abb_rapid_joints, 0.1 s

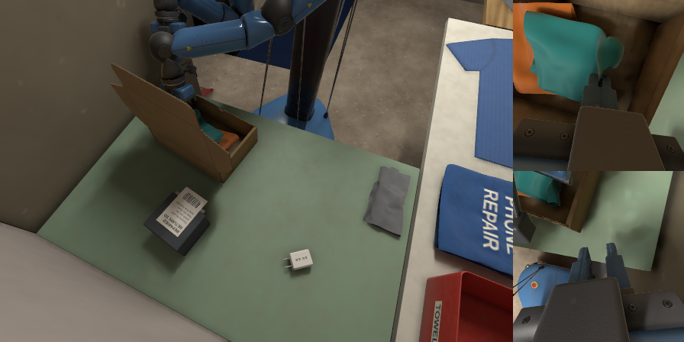R joints 26 0 135 23 -112 -34, 444 -301 134, 46 18 -87, 37 -93 0, 22. L joints -45 51 43 -17 -90 38, 576 -188 59, 25 17 -95, -10 -97 -20, 3. Torso joints 625. Base. Camera 944 262 702, -41 -23 -88, -44 90 -2
T_ROB_R: MoveAbsJ [25.9,0.4,135.1,23.4,-112.4,-34.2], vmax, fine, tool0;
T_ROB_R: g_MoveTo 21.9;
T_ROB_L: MoveAbsJ [-45.2,51.0,42.6,-17.4,-90.5,37.5], vmax, fine, tool0;
T_ROB_L: g_MoveTo 3.3;
Set_torso [625.1];
Set_base [0.0,0.0,0.0];

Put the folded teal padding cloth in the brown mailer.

T_ROB_L: MoveAbsJ [-44.5,49.3,44.1,-14.8,-87.9,37.2], vmax, fine, tool0;
T_ROB_L: g_MoveTo 0.3;
Set_base [0.0,-0.2,0.0];
